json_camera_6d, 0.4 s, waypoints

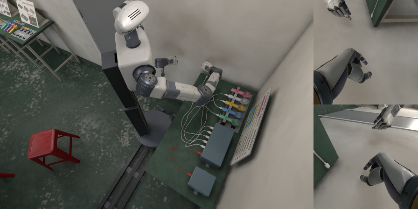R 431 -327 1365, 45 -40 79, -87 -41 29, 9, tips 15 29 125, 15 64 126, 6 43 74, -10 40 66, -22 39 60. L 146 -387 1459, 9 -34 93, -99 3 11, 16, tips 16 -25 124, 15 -68 125, 7 -44 74, -10 -40 66, -22 -40 59. Base. Camera 1214, -11 -50 -86
{"right": {"position": [0.431, -0.327, 1.365], "rotation": [-0.207, 0.819, 0.536, -0.866, -0.408, 0.289], "gripper": 0.009, "thumb": [0.015, 0.029, 0.125], "index": [0.015, 0.064, 0.126], "middle": [0.006, 0.043, 0.074], "ring": [-0.010, 0.040, 0.066], "little": [-0.022, 0.039, 0.060]}, "left": {"position": [0.146, -0.387, 1.459], "rotation": [0.066, 0.938, 0.339, -0.993, 0.030, 0.110], "gripper": 0.016, "thumb": [0.016, -0.025, 0.124], "index": [0.015, -0.068, 0.125], "middle": [0.007, -0.044, 0.074], "ring": [-0.010, -0.040, 0.066], "little": [-0.022, -0.040, 0.059]}, "base": [0.000, 0.000, 0.000]}

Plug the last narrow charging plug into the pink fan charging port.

{"right": {"position": [0.437, -0.304, 1.405], "rotation": [-0.208, 0.819, 0.536, -0.866, -0.409, 0.289], "gripper": 0.009, "thumb": [0.016, 0.029, 0.124], "index": [0.015, 0.064, 0.126], "middle": [0.006, 0.043, 0.073], "ring": [-0.010, 0.040, 0.066], "little": [-0.021, 0.039, 0.060]}, "left": {"position": [0.152, -0.365, 1.497], "rotation": [0.066, 0.939, 0.339, -0.994, 0.030, 0.110], "gripper": 0.015, "thumb": [0.015, -0.025, 0.124], "index": [0.015, -0.068, 0.125], "middle": [0.006, -0.043, 0.074], "ring": [-0.010, -0.041, 0.065], "little": [-0.021, -0.040, 0.059]}, "base": [0.000, 0.000, 0.000]}
